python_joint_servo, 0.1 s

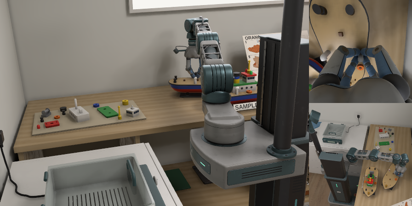R joints 105 0 61 26 -24 95 76, -89 -667 95, -3 4 -100, -91 -41 1, 10, tips 0 -14 157, 14 0 157, 0 15 157, -15 0 157. Torso joints 577. Base. Camera 548 1013 557, -22 -92 -32, -97 25 -4
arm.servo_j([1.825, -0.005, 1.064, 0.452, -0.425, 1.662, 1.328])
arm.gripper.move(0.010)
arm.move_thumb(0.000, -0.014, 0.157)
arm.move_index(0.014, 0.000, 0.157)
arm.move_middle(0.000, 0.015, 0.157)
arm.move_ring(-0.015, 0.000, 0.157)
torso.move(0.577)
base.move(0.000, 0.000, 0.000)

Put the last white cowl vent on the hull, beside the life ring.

arm.servo_j([1.824, -0.004, 1.070, 0.444, -0.421, 1.666, 1.324])
arm.gripper.move(0.012)
arm.move_thumb(0.000, -0.016, 0.157)
arm.move_index(0.016, 0.000, 0.157)
arm.move_middle(0.000, 0.017, 0.157)
arm.move_ring(-0.017, 0.000, 0.157)
